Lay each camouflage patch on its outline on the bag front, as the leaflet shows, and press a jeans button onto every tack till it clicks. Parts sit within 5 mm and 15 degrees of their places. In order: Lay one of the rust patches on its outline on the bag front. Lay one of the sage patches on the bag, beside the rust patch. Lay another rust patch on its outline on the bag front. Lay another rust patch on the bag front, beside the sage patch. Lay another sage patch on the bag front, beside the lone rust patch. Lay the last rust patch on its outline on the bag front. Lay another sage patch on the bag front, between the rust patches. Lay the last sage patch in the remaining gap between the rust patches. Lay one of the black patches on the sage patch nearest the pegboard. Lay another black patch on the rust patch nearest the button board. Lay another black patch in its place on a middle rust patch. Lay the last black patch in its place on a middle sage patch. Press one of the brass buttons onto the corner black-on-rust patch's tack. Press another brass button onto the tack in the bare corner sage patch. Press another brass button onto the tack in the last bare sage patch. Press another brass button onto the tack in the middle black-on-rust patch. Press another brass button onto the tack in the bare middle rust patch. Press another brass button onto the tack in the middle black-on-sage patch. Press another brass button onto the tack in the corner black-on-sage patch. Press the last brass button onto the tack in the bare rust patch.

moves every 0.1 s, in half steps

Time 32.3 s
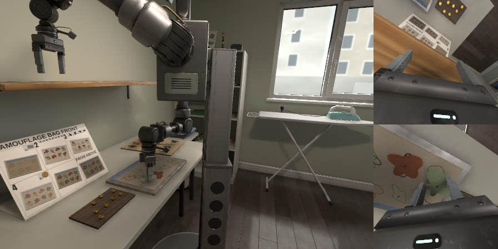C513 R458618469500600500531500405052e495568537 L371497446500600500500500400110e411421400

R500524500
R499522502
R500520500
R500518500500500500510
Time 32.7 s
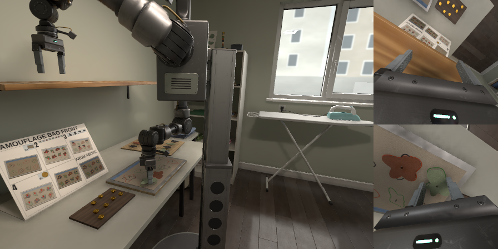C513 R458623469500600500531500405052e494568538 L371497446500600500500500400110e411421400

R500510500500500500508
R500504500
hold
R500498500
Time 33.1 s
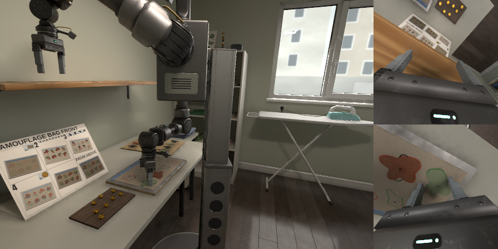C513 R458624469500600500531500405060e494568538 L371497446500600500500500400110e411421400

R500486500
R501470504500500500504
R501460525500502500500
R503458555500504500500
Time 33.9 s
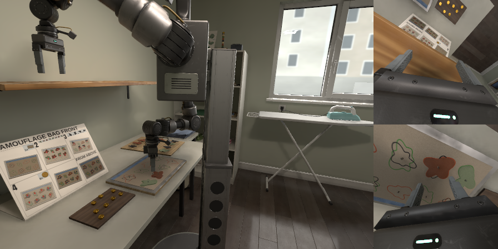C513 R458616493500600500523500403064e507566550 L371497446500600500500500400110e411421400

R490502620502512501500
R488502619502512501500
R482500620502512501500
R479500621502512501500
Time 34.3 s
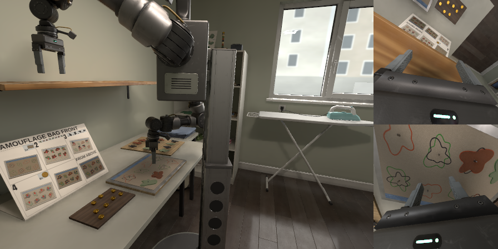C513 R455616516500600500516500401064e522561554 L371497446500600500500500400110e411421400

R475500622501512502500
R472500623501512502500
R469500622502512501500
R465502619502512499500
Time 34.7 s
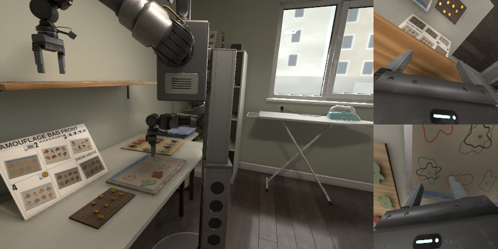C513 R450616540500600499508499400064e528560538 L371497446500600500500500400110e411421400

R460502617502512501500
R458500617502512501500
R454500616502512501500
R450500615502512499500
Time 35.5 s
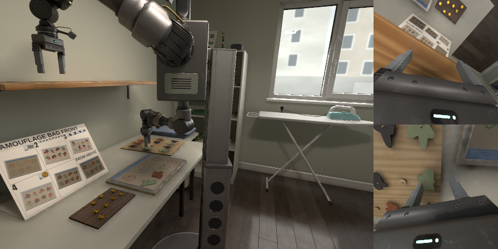C513 R431616583500600499492499400064e497568538 L371497446500600500500500400110e411421400

R432500603502512501500
R431500603502512501500
R429500600502512501500
R428500596500510500500
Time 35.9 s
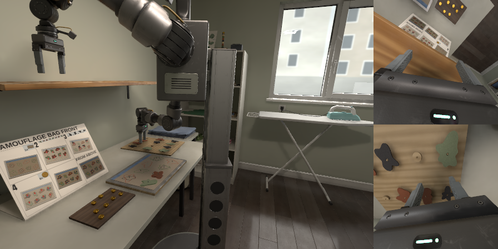C513 R417616603500600500484500401064e478566550 L371497446500600500500500400110e411421400

R432504584
R442506571
R459506548502502501500
R475504530
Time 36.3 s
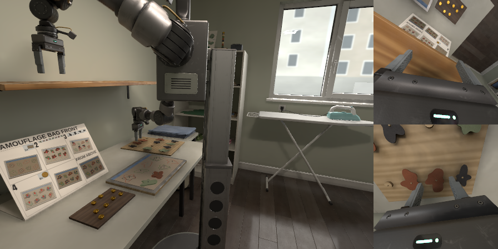C513 R407617615500600499482500402064e463560561 L370497446500600500500500400110e411421400

R488502513502500501500
hold
hold
hold
hold
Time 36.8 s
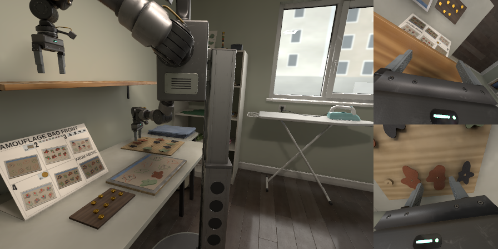C513 R406618616500600500482500402064e461559563 L371497446500600500500500400110e411421400

R500516500
R499532502
R498538499
R498530499
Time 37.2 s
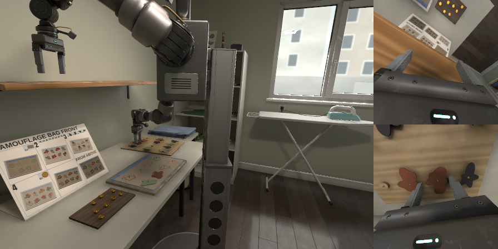C513 R406623616500600500482500402064e460559562 L371497446500600500500500400110e411421400

R498518499
R500508500500500500460
R500504500500500500460
R502500501500500500460
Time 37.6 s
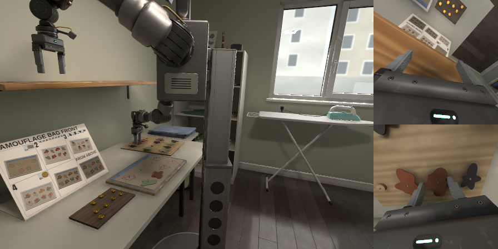C513 R405625616500600500482500402056e460559562 L371497446500600500500500400110e411421400

R502500501500500500490
R500498500500500500490
R500486500500500500490
R501472496
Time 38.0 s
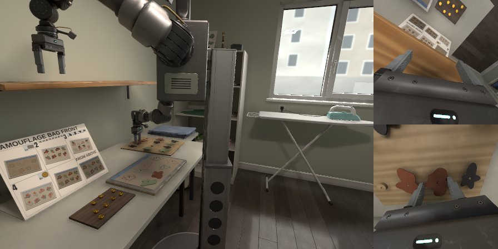C513 R406623617500600500482500402055e460559562 L370497446500600500500500400110e411421400

R503458482500492500500
R505454460500482500500
R511466426500460500500
R516482396500438500500
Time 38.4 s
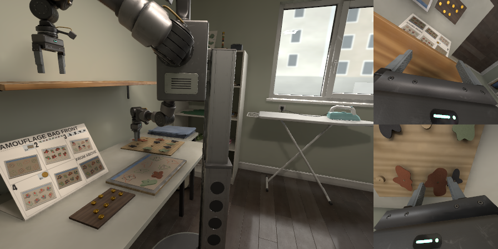C513 R407616607500600501500501400055e465562558 L371497446500600500500500400110e411421400

R520496375500426500500
R523500365498422499500
R528502362498420499500
R530502363498420499500
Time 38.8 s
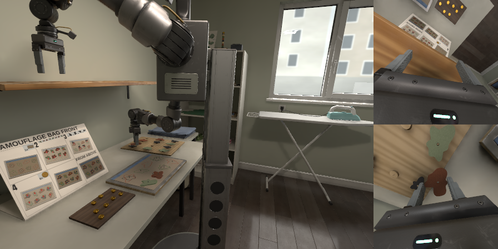C513 R412616581500600501550501413055e478567545 L371497446500600500500500400110e411421400

R533502364498420499500
R537500365498422499500e571506448
R543500367500422500500e575502457
R549502368500420500500
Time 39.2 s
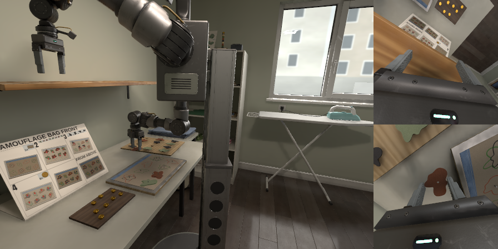C513 R419616555500600501587501451055e492568534 L371497446500600500500500400110e411421400

R554502372498422499500
R560502378498422499500
R569502385498428499500
R574506397498438499500
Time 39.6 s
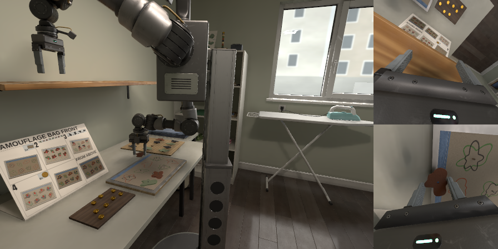C513 R431616532500600501600500499055e507567530 L371497446500600500500500400110e411421400

R571508414498462499500
R561510434
R543510458
R528508475
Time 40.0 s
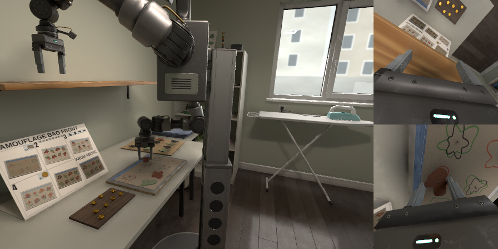C513 R442617521500600500599500510055e517564534 L371497446500600500500500400110e411421400

R514504489
hold
hold
hold
hold
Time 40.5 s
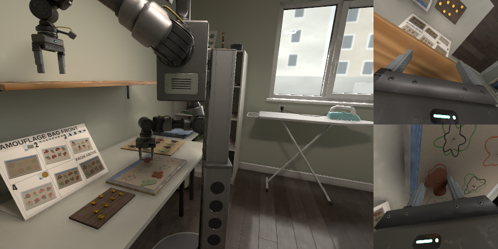C513 R443618520500600500599500510055e519564535 L371497446500600500500500400110e411421400

R502510501
R502520499
R502524499500498500500
R500522500
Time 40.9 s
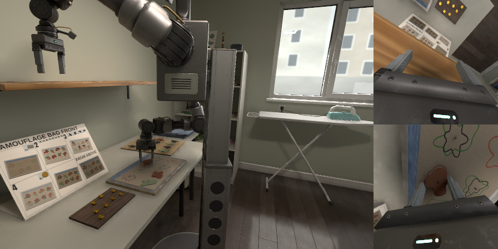C513 R444621520500600500599500511055e519564537 L371497446500600500500500400110e411421400

R500520500
R500518500500500500510
R500512500500500500508
hold
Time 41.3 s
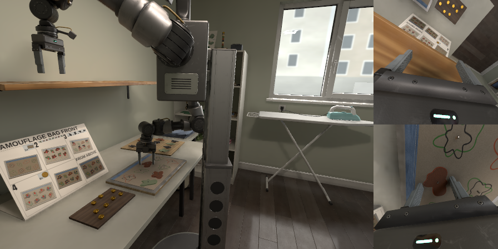C513 R444624520500600500599500511064e518564539 L371497446500600500500500400110e411421400

hold
R500498500
R500486500
R499472502500502500497
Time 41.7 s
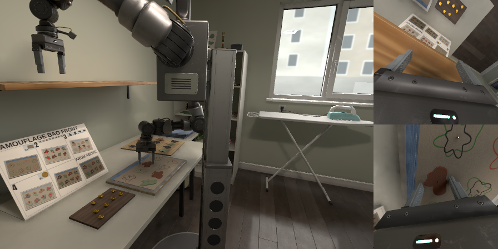C513 R443623520500600500599500511060e518564538 L371497446500600500500500400110e411421400

R490460514500506500500
R476458531500510500500
R459470557500520500500
R446486578500530500500
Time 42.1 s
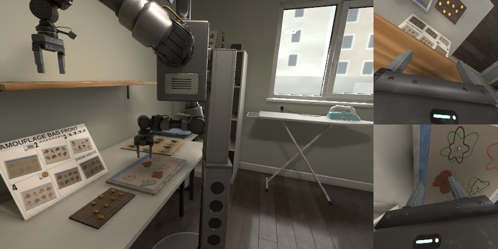C513 R438616527500600499600500501060e516564531 L371497446500600500500500400110e411421400

R445498596502538499500
R450500606502538499500
R461500612502538501500
R471498614500538500500
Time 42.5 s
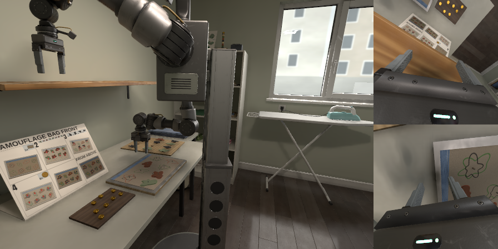C513 R429616547500600499597500476060e505567528 L370497446500600500500500400110e411421400

R480500617502538501500
R486498619502536501500
R494500621502536501500
R500500621502538501500
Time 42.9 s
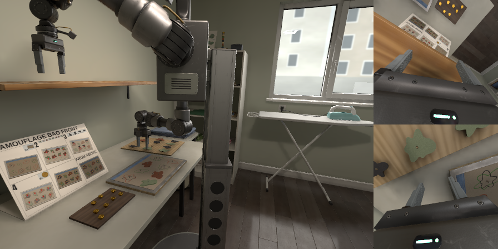C513 R427616570500600499588500453060e494568530 L371497446500600500500500400110e411421400

R507500619502538501500
R512498618502536501500
R513498620502536499500
R517498620502538499500
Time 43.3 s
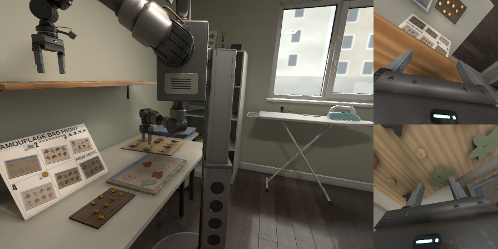C513 R429616593500600499574500433060e486568538 L371497446500600500500500400110e411421400

R520498618502538501500
R525498616502536501500
R527498616502536501500
R529500615501536498500
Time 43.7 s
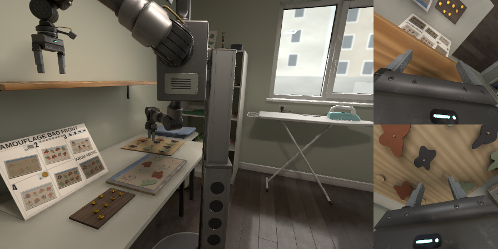C513 R434616615500600500555500417060e480566550 L371497446500600500500500400110e411421400

R532500613501534498500
R531502609502530501500
R530504598502518501500
R526506583502508501500
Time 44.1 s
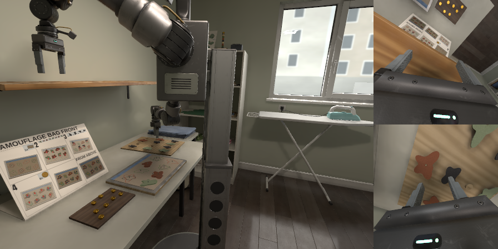C513 R439617636500600500541500409060e475562565 L371497446500600500500500400110e411421400

R519506558
R512504537
R506502516
hold
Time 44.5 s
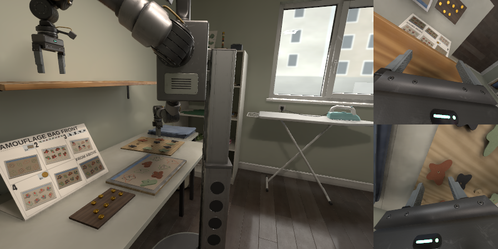C513 R442618642500600500540500408060e474560572 L371497446500600500500500400110e411421400

hold
hold
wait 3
R500516500
R501532498
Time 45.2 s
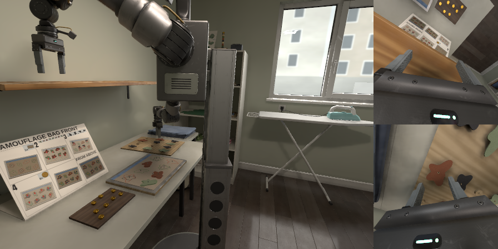C513 R442619642500600500540500408060e474560571 L371497446500600500500500400110e411421400

R501538498
R500530500
R500518500
R500508500
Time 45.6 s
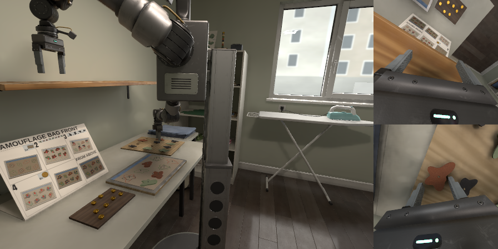C513 R442625642500600500540500408060e474559572 L371497446500600500500500400110e411421400

hold
hold
R502500501500500500460
R502500501500500500460
R500500500500500500460
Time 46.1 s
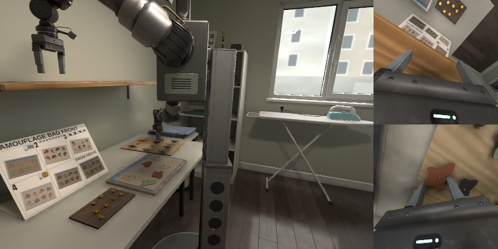C513 R442625642500600500540500408052e474559572 L371497446500600500500500400110e411421400

R500500500500500500490
R500498500500500500490
R501484498500500500490
R502470494
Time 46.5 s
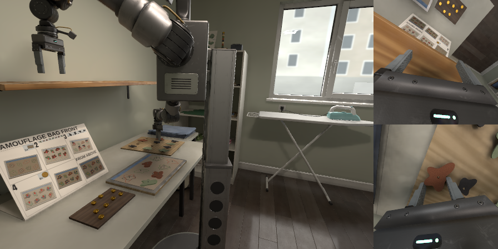C513 R442623642500600500540500408051e474559572 L371497446500600500500500400110e411421400

R502456473500504500500
R505452445500510500500
R507464412500516500500
R507484390498520499500
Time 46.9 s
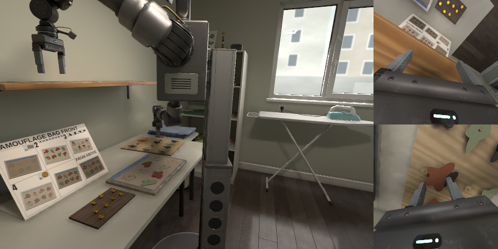C513 R443616630500600501533501406051e478563563 L371497446500600500500500400110e411421400

R504498378498522499500
R501502375498522499500
R499502375498522499500e559514419
R497502374498522499500
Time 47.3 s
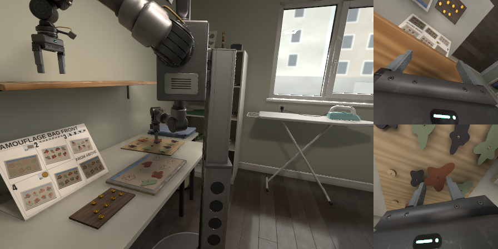C513 R443616607500600501519501402051e487568546 L371497446500600500500500400110e411421400

R496502376498522499500
R493502375500522500500
R490500376499524502500
R490500376498522501500
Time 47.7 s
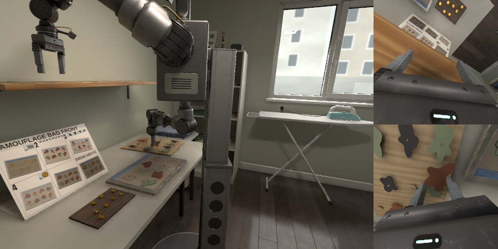C513 R442616583500600501504501400051e501568535 L371497446500600500500500400110e411421400

R490500378498522501500
R488502378498522499500
R486502377500522500500
R484500377498522501500
